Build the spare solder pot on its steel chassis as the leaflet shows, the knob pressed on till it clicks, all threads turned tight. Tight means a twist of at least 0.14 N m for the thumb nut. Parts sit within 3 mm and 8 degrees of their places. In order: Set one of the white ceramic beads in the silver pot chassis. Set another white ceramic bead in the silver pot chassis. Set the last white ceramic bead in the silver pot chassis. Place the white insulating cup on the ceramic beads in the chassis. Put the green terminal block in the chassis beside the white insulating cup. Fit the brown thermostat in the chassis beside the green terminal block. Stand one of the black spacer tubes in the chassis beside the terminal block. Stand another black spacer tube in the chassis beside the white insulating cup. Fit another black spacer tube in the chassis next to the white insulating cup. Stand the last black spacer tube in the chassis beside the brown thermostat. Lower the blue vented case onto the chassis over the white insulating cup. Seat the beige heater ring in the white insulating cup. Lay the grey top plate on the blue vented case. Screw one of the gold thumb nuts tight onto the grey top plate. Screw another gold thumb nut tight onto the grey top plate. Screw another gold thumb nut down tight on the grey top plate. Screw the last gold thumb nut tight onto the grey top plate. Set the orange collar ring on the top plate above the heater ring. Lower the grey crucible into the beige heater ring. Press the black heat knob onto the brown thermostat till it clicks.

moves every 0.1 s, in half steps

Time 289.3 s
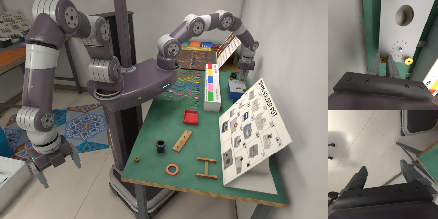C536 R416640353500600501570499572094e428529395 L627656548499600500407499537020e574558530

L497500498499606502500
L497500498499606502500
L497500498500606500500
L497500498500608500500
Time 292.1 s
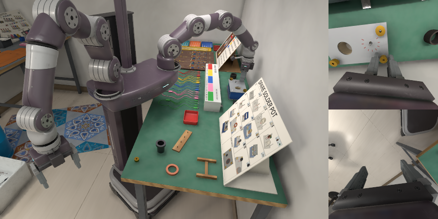C536 R416640353500600501570499572094e427529395 L627656548500600499536501593027e574558530

L498498499500394500500
L498498499500394500500
L497498501500394500500
L497498501500394500500
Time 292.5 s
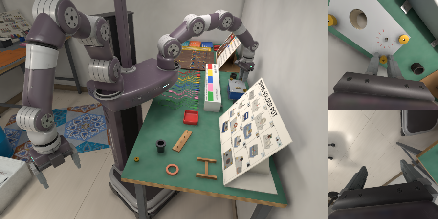C536 R416640353500600501570499572094e427529395 L627656548499600500458500591027e574558530

L499498502500394500500
L500498500500394500500
L498498499500394500500
L498498499500396500500
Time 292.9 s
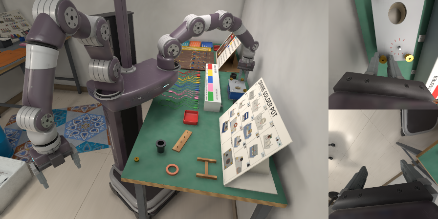C536 R416640353500600501570499572094e427529395 L627656548499600500406499533027e574559530

L497498501500404500500
L499498502500438500500
hold
hold
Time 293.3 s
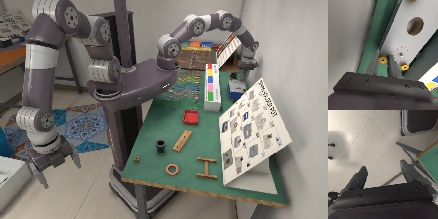C536 R416640353500600501570499572094e427529395 L627656548498600500400498497027e574559530

L498498499500500500473
hold
hold
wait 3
L497498501500544500500
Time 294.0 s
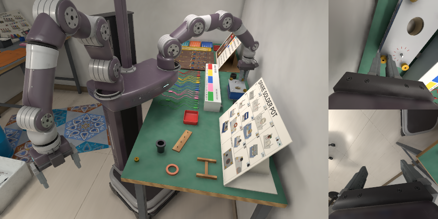C536 R416640353500600501570499572094e427529395 L627656548498600500400498496019e574559530

L497498501498590499500
L498498499498604499500
L498498499500604500500
L498498499500606500500
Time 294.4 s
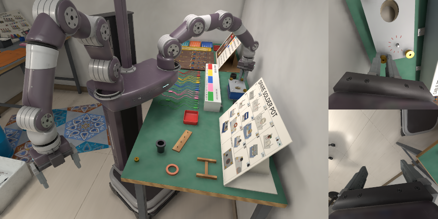C536 R416640353500600501570499572094e427529395 L627656548499600500423499564019e574559530

L498498499500606500500
L498498499500604500500
L498498499500606500500
L498498499500606500500
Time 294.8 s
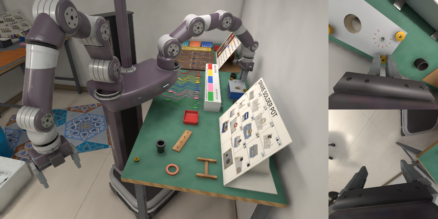C536 R416640353500600501570499572094e427529395 L627656548499600500492500600019e574559530

L499498497500606500500
L499498497500606500500
L499498497500606500500
L499498497500606500500
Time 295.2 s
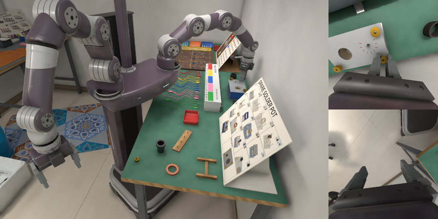C536 R416640353500600501570500572094e427529395 L627656548500600500566500575019e574558530

L498498496499606502500
L498498496499604502500
L498498496500606500500
L498498496498606499500
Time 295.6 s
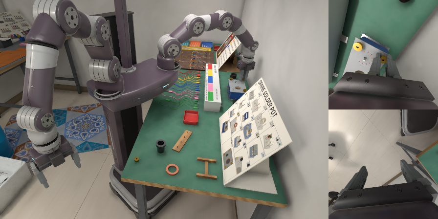C536 R416640353500600501570500572094e427529395 L627656548500600500600500506018e574559530

L498498496497598501510
L496498495499562502508
L497496498500522500500
hold
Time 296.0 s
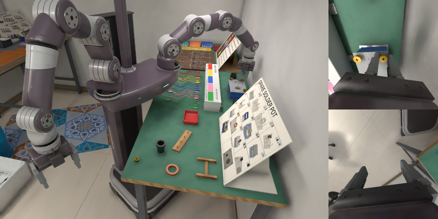C536 R416640353500600501570499572094e427529395 L627656547499600499591501459026e574559530

L499498502498492499500
L499500502500454500500
L499498502501416498500
L500498500501398498500
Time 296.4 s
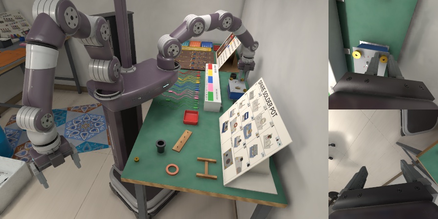C536 R416640353500600501570499572094e427529395 L627656548500600499600500490026e574558530

L498498499500394500500
L498498499500394500500
L497498501500394500500
L497498501500394500500
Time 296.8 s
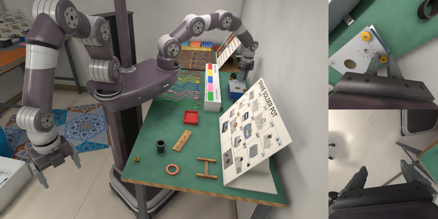C536 R416640353500600501570499572094e427529395 L627656548500600500576500565026e574558530

L497498501500394500500
L500498500500394500500
L500498500500394500500
L498498499500394500500
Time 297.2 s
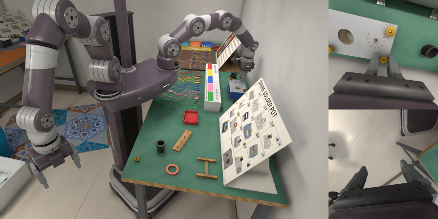C536 R416640353500600501570499572094e427529395 L627656548499600500507500600026e574559530

L497498501500394500500
L497498501500394500500
L499498502500394500500
L500498500500396500500
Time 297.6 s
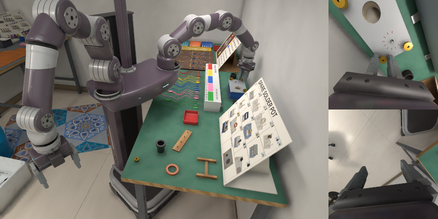C536 R416640353500600501570499572094e427529395 L627656548499600500433499574026e574559530

L498498499501396498500
L498498499501394498500
L497498501498402499500
L499498502498440499500
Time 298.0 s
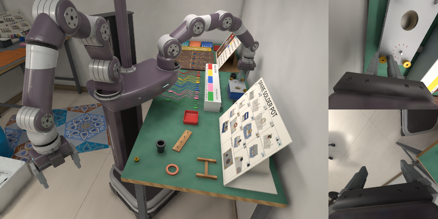C536 R416640353500600501570499572094e427529395 L627656548499600499400499506026e574559530

L499498502500478500500
hold
L498498499500502500473
hold
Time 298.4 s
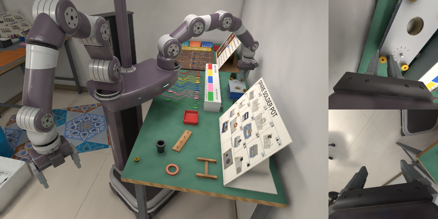C536 R416640353500600501570499572094e427529395 L627656548499600499400499496022e574559530

hold
hold
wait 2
L498498499500544500500
L498498499500588500500
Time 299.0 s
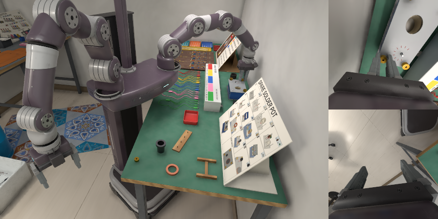C536 R416640353500600501570499572094e427529395 L627656548499600500400499510020e574559530

L498498499500604500500
L498498499500606500500
L498498499498606499500
L498498499498606499500
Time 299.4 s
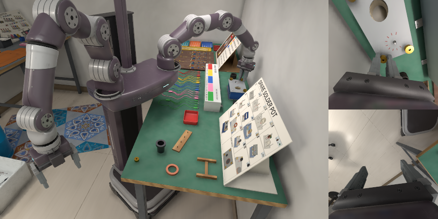C536 R416640353500600501570499572094e427529395 L627656548499600500437500578020e574559530

L498498499500606500500
L498498499500604500500
L498498499500606500500
L499498497500606500500
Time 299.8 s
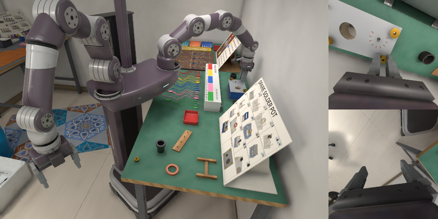C536 R416640353500600501570499572094e427529395 L627656548499600500511500599020e574559530

L499498497500606500500
L499498497500606500500
L499498497500606500500
L498498496500606500500
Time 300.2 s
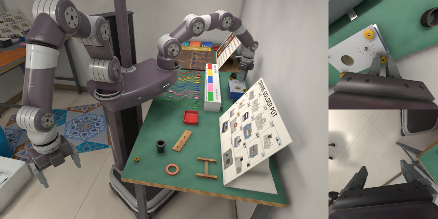C536 R416640353500600501570500572094e427529395 L627656548499600500580501561020e574559530

L498498496500606500500
L498498496500604500500
L497498498500604500500
L497498498499598502510
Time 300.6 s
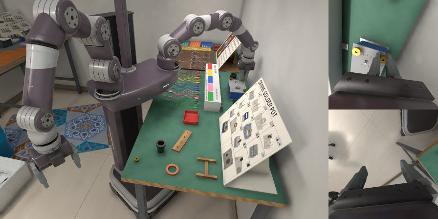C536 R416640353500600501570500572094e427529395 L627656548500600500599500486020e574559530

L497498498499562502507
L497498498498522499500
L498496499
L497498501500492500500
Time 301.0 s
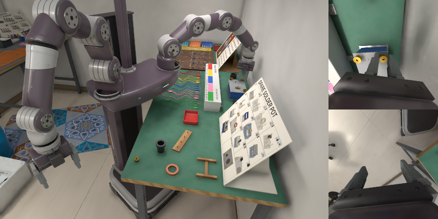C536 R416640353500600501570499572094e427529395 L627656548499600499591500459027e574559530

L499498502500454500500
L500498500500416500500
L498498499500398500500
L498498499500394500500
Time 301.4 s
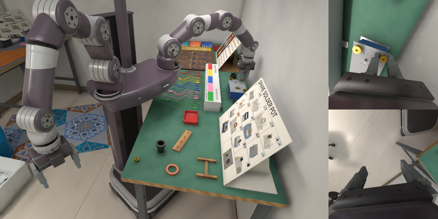C536 R416640353500600501570499572094e427529395 L627656548500600499599501510027e574559530

L497498501500394500500
L497498501500394500500
L497498501500394500500
L500498500500394500500
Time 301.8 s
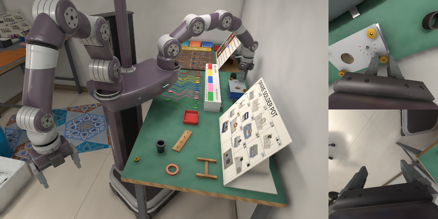C536 R416640353500600501570499572094e427529395 L627656548500600499561501579027e574558530

L500498500500396500500
L497498501500396500500
L497498501500394500500
L498498499500394500500
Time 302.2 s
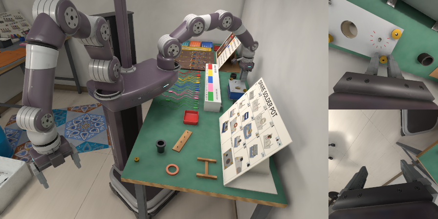C536 R416640353500600501570499572094e427529395 L627656548500600500486500599027e574558530

L498498499500396500500
L499498502500394500500
L499498502500394500500
L497498501500394500500
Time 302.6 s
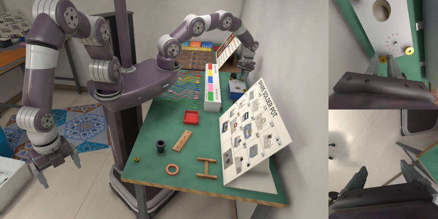C536 R416640353500600501570499572094e427529395 L627656548499600500420499560027e574559530

L498498499500394500500
L500498500500402500500
L500498500501438498500
hold
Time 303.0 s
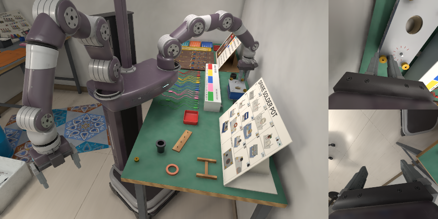C536 R416640353500600501570499572094e427529395 L627656548499600500400499498027e574559530

hold
L497498501498500499473
hold
hold
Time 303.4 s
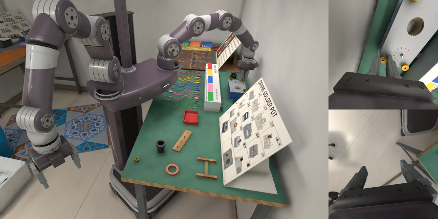C536 R416640353500600501570499572094e427529395 L627656548499600499400499496019e574559530

hold
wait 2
L497498501500546500500
L497498501500590500500
L497498501500604500500
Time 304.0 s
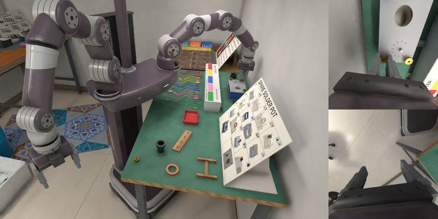C536 R416640353500600501570499572094e427529395 L627656548499600499408499538019e574559530

L498498499500604500500
L500498500500606500500
L500498500500606500500
L500498500500606500500
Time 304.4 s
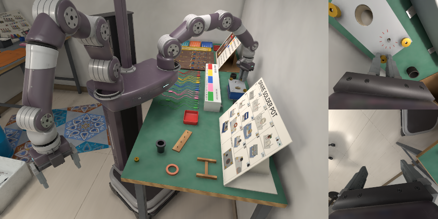C536 R416640353500600501570499572094e427529395 L627656548499600500463500593019e574559530

L500498500500606500500
L501498498500604500500
L501498498500606500500
L499498497500606500500
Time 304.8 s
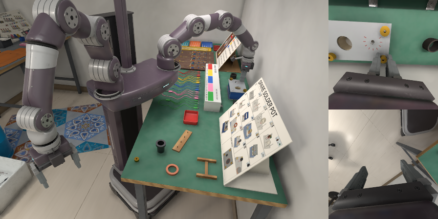C536 R416640353500600501570499572094e427529395 L627656548499600500541501591019e574559530

L499498497498604499500
L499498497500606500500
L498498496500606500500
L498498496500606500500
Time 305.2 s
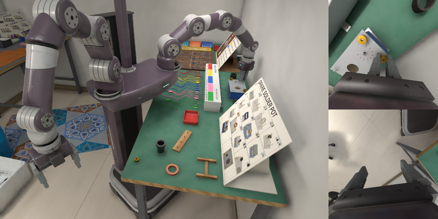C536 R416640353500600501570500572094e427529395 L627656548499600500594501535019e574559530

L498498496498606499500
L498498496498606499500
L498498496500598500510
L498498496500560500508
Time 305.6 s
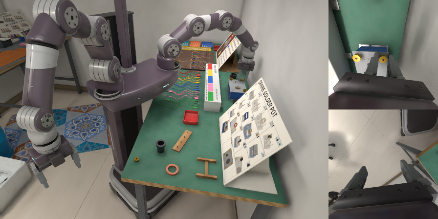C536 R416640353500600501570500572094e427529395 L627656548499600500593500463028e574559530

L497498498500522500500
hold
L499498502500492500500
L499498502498454499500
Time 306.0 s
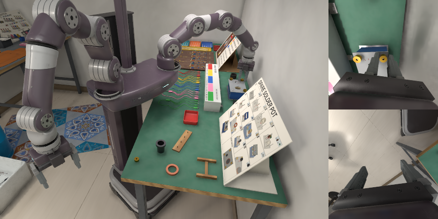C536 R416640353500600501570499572094e427529395 L627656548499600500594500465027e574559530

L500498500500416500500
L498498499500398500500
L498498499500394500500
L497498501500392500500
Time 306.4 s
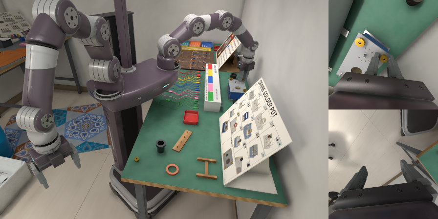C536 R416640353500600501570499572094e427529395 L627656548499600499592501539027e574558530

L499498502500394500500
L499498502500396500500
L498498499500394500500
L498498499500394500500
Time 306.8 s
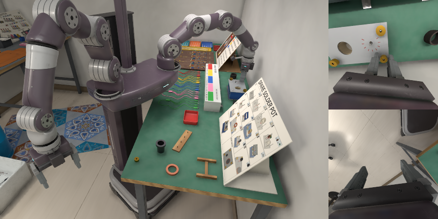C536 R416640353500600501570499572094e427529395 L627656548499600500536500593027e574559530

L498498499500394500500
L497498501500394500500
L499498502500396500500
L499498502500396500500
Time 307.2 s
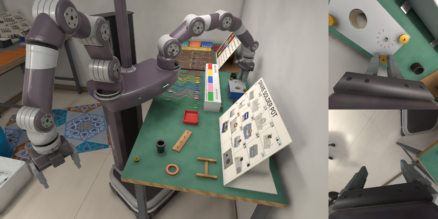C536 R416640353500600501570499572094e427529395 L627656548499600500458500591027e574559530

L498498499500394500500
L498498499500394500500
L498498499500394500500
L499498502501394498500
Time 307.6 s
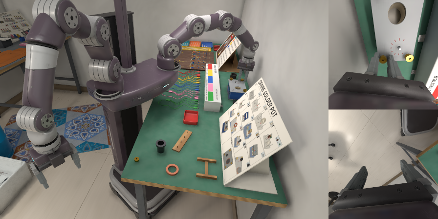C536 R416640353500600501570499572094e427529395 L627656548499600500406499533027e574559530

L499498502501402498500
L497498501500440500500
L498498499500478500500
hold
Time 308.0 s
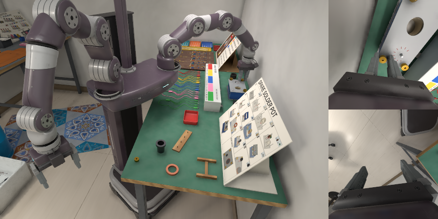C536 R416640353500600501570499572094e427529395 L627656548499600500400499496027e574559530

L500498500500500500473
hold
L497498501
hold
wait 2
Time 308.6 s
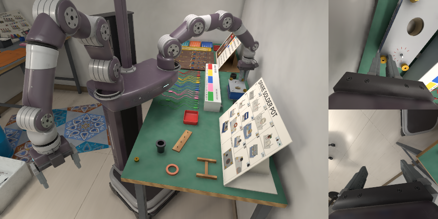C536 R416640353500600501570499572094e427529395 L627656548499600500400499496020e574559530

L497498501500546500500
L497498501500590500500
L497498501500604500500
L499498502500606500500
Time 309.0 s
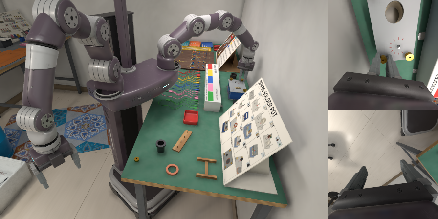C536 R416640353500600501570499572094e427529395 L627656548499600500417499556020e574559529

L500498500500606500500
L500498500500604500500
L500498500500604500500
L500498500499606502500
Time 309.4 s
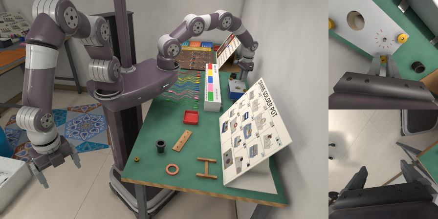C536 R416640353500600501570499572094e427529395 L627656548499600500482500598020e574558530

L501498498499606502500
L501498498498606499500
L501498498498606499500
L499498497500606500500
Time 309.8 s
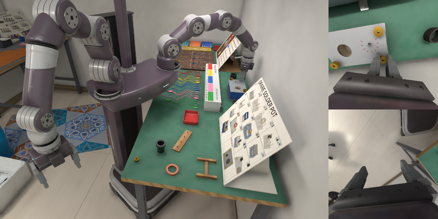C536 R416640353500600501570499572094e427529395 L627656548499600500558501582020e574559530

L499498497500606500500
L499498497498606499500
L498498496498606499500
L498498496500606500500
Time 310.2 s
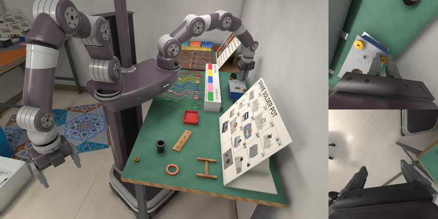C536 R416640353500600501570500572094e427529395 L627656548500600499599501515020e574559530

L496498495500606500500
L496496495500598500510
L496496495500560500507
L498496496498522499500
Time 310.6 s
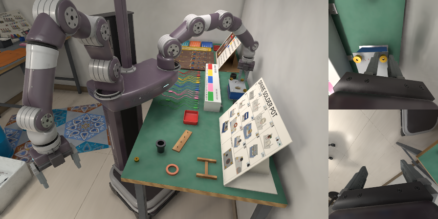C536 R416640353500600501570499572094e427529395 L627656548500600500591500459027e574558530

hold
L499500502500492500500
L499500502500454500500
L497498501500416500500
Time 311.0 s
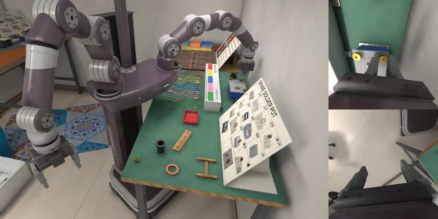C536 R416640353500600501570499572094e427529395 L627657548500600499598500481027e574559530

L497498501500400500500
L498498499500398500500
L500498500500396500500
L500498500500396500500
